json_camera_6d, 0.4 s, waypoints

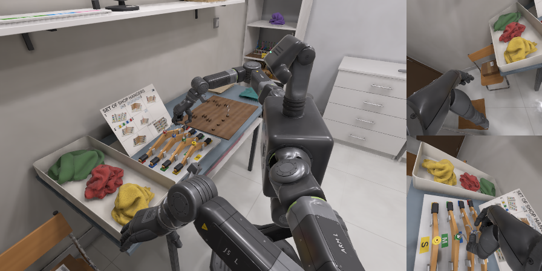R -108 -56 1151, 1 82 58, -94 21 -28, 10, tips 18 29 106, 18 65 108, 6 44 74, -10 40 66, -21 39 60. L -118 253 535, 0 82 57, 98 10 -15, 96, tips 15 12 123, 21 -106 124, 4 -106 125, -13 -107 122, -28 -104 102. Base. Camera 806, 0 -82 -57
{"right": {"position": [-0.108, -0.056, 1.151], "rotation": [0.351, 0.537, -0.767, -0.936, 0.207, -0.284], "gripper": 0.010, "thumb": [0.018, 0.029, 0.106], "index": [0.018, 0.065, 0.108], "middle": [0.006, 0.044, 0.074], "ring": [-0.010, 0.040, 0.066], "little": [-0.021, 0.039, 0.060]}, "left": {"position": [-0.118, 0.253, 0.535], "rotation": [0.177, -0.561, 0.808, 0.984, 0.098, -0.148], "gripper": 0.096, "thumb": [0.015, 0.012, 0.123], "index": [0.021, -0.106, 0.124], "middle": [0.004, -0.106, 0.125], "ring": [-0.013, -0.107, 0.122], "little": [-0.028, -0.104, 0.102]}, "base": [0.000, 0.000, 0.000]}

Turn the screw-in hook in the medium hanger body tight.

{"right": {"position": [-0.109, -0.055, 1.151], "rotation": [0.873, 0.280, -0.400, -0.488, 0.499, -0.716], "gripper": 0.011, "thumb": [0.018, 0.029, 0.106], "index": [0.018, 0.064, 0.108], "middle": [0.006, 0.044, 0.075], "ring": [-0.010, 0.040, 0.066], "little": [-0.021, 0.039, 0.060]}, "left": {"position": [-0.118, 0.253, 0.535], "rotation": [0.177, -0.562, 0.808, 0.984, 0.098, -0.148], "gripper": 0.096, "thumb": [0.015, 0.012, 0.123], "index": [0.021, -0.106, 0.124], "middle": [0.004, -0.106, 0.125], "ring": [-0.013, -0.107, 0.122], "little": [-0.028, -0.104, 0.102]}, "base": [0.000, 0.000, 0.000]}
